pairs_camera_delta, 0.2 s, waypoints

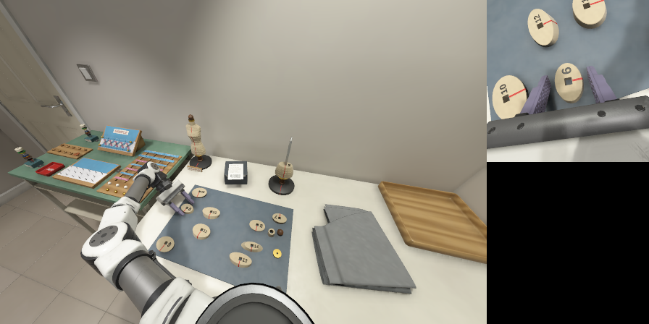R -256 204 732, 63 74 22, -45 58 -68, 57. Base. Head 9 40. Camera 652, 0 -76 -65

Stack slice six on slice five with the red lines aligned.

position x=+0 y=+0 z=+0 rotation rx=+0.0 ry=+0.0 rz=+0.0 grip=-40 | base forward=+1 left=-1 turn_left=+0.0
